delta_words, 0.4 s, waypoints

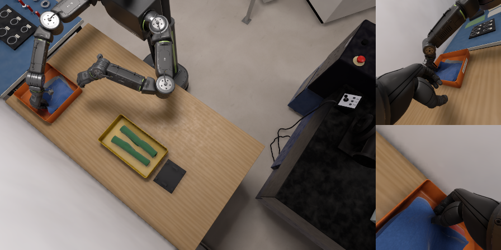R -800 1228 472, 3 100 4, -60 5 -80, 1, tips 10 29 106, 18 42 105, 3 42 106, -11 40 103, -23 40 92. L -523 1094 567, -20 97 13, 96 18 20, 25, tips 13 -21 104, 17 -58 105, 3 -58 105, -10 -58 102, -23 -60 91. Base. Camera 2095, 0 96 28, 100 0 0

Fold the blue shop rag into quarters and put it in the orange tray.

R up 8 near 1 close 1t503518494i499492497m501496498r500498499l500500500 L right 0 open 1t500501500i500499500m500500500l500500500
